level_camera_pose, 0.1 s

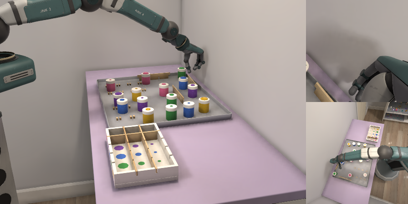R 182 421 1470, 9 99 14, 93 -13 34, 10, tips 15 18 125, 20 45 119, 5 42 112. Base. Camera 504, -1 37 93, 100 2 0
R546605617509599514593487534010t500500500i500500500m500500500 B500500500

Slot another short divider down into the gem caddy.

R546607617509599514593486534010
